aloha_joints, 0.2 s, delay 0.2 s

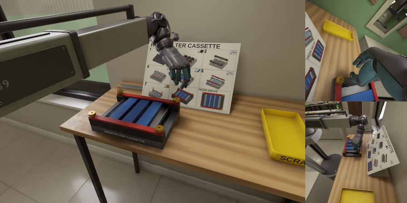R joints 26 93 229 -36 -104 107, 614 -401 162, 0 -2 -100, -74 -67 1, 22, tips 16 31 120, 23 68 122, 6 68 122, -8 31 77, -18 32 70. Torso joints 710. Base. Camera 32 -383 425, 85 13 -50, 12 -99 -6
[0.455, 1.615, 0.229, -0.634, -1.820, 1.859, 0.24, 0.016, 0.031, 0.120, 0.023, 0.068, 0.122, 0.006, 0.068, 0.122, -0.008, 0.031, 0.077, -0.018, 0.032, 0.070, 0.710, 0.000, 0.000, 0.000]

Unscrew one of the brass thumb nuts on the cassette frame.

[0.437, 1.617, 0.266, -0.578, -1.924, 2.017, 0.40, 0.015, 0.022, 0.122, 0.023, 0.073, 0.123, 0.006, 0.074, 0.123, -0.009, 0.032, 0.078, -0.018, 0.032, 0.071, 0.710, 0.000, 0.000, 0.000]
